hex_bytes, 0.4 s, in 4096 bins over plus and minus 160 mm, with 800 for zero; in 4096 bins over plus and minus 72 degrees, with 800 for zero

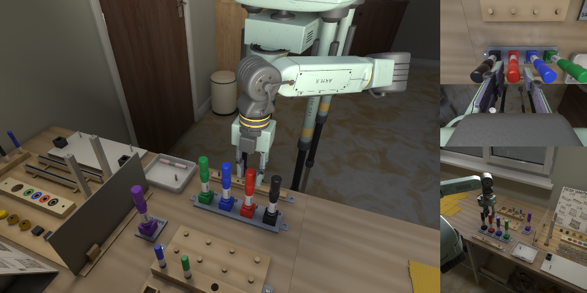R 65 448 462, 0 100 0, -92 0 39, 37. Base. Camera 1355, -1 62 79, 100 2 0

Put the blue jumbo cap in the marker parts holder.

8019525D3800800800B0D800800800
